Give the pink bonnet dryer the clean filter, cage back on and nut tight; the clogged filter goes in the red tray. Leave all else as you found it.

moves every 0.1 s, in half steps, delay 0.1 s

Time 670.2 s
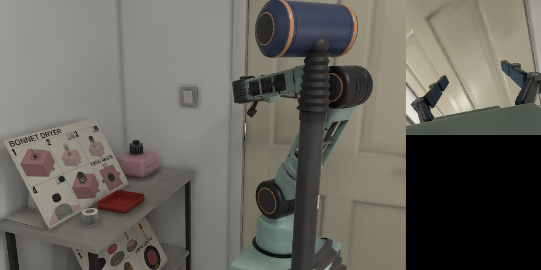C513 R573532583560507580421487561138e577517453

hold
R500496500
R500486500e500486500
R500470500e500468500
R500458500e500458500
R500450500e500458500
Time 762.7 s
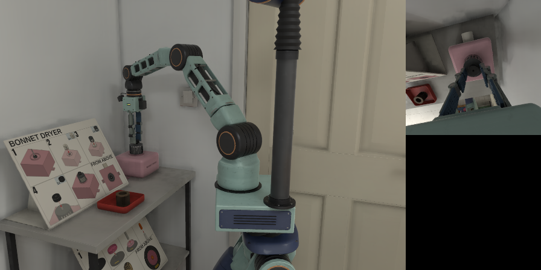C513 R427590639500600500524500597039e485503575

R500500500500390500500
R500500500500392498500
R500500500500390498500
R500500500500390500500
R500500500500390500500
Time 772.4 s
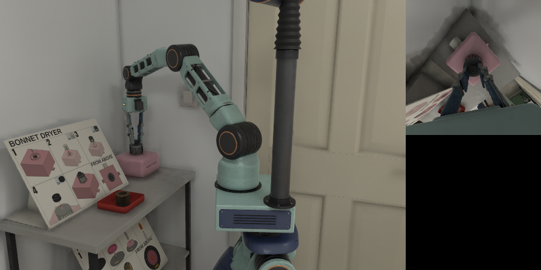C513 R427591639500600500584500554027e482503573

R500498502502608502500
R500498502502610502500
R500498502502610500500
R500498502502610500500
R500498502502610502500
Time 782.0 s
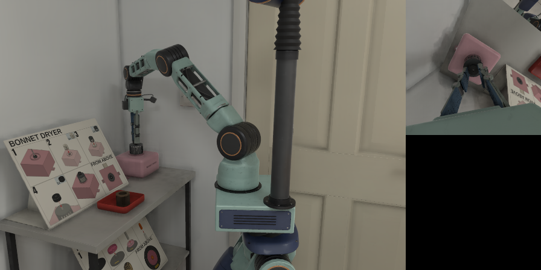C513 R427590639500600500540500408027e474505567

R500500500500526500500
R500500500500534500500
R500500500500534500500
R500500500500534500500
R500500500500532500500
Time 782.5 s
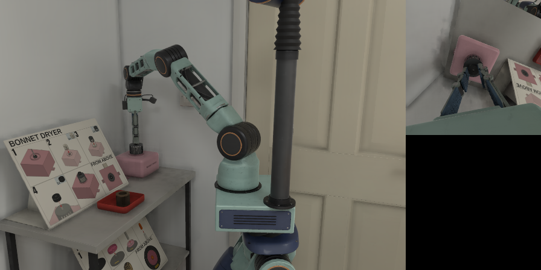C513 R427590639500600500520500402027e473506566

R500500500500522500500
hold
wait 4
R500502500
hold
hold
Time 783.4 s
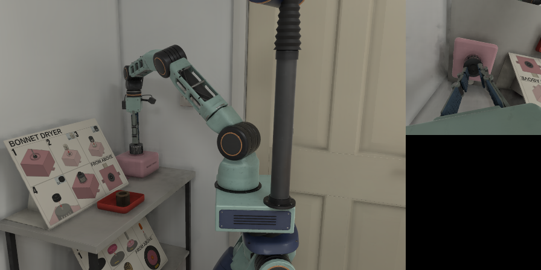C513 R427590639500600500506500400027e472506565

R500502500500512500500
R500502500500522500500
R500502500500528500500
R500502500500530500500
R500502500500528500500
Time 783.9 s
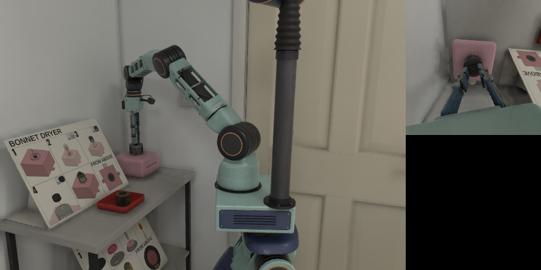C513 R427590639500600500492500400027e472506565

R500502500500526500500
R500502500500518500500
R500502498500510500500
hold
hold
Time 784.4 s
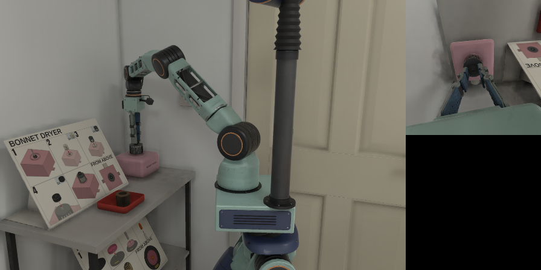C513 R427590639500600500479500402027e471506564

R500502500500504500529
hold
hold
hold
hold
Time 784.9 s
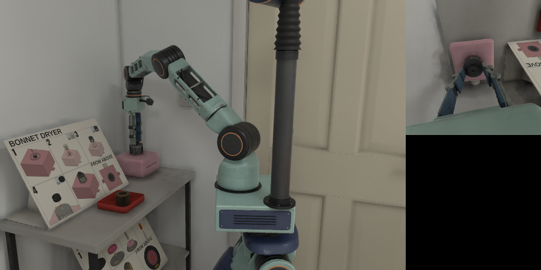C513 R427591639500600500478500402056e471506564

hold
R500486500502496500500
R500462500507490504500
R503436497513482507500
R508422491516474510500
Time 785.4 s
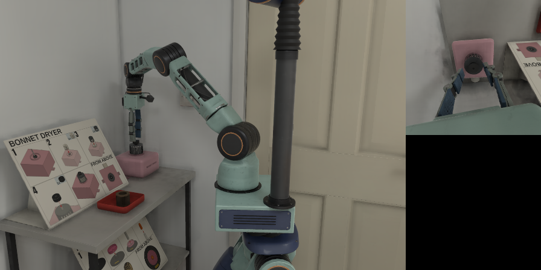C513 R426585639498600503483503402056e472504563

R520422482518470510500
R534432464518472510500
R545442450518472510500
R549450445518472510500
R543460450515476507500
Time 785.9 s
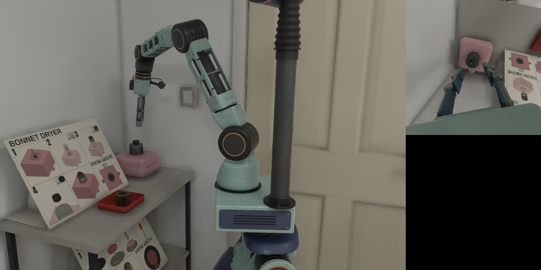C513 R435567630485597519508520402056e490486547

R532472466509484504500
R518486481504492501500
R506496493500496500500
hold
hold
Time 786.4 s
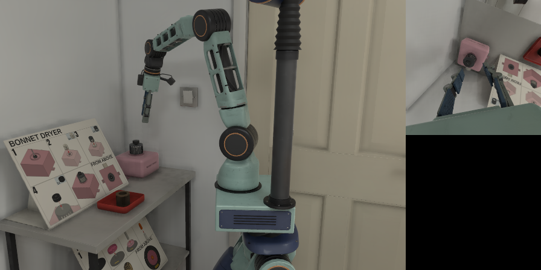C513 R440562624479595523518527405056e506478538

R500500500
hold
hold
hold
hold
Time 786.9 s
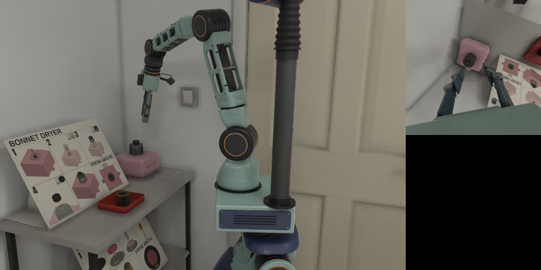C513 R440562624479595523518527405056e506478538

hold
hold
hold
hold
hold
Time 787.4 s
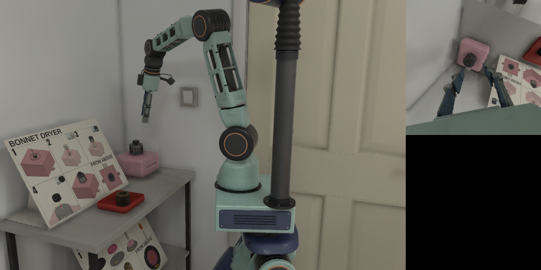C513 R440562624479595523518527405056e506478538

done
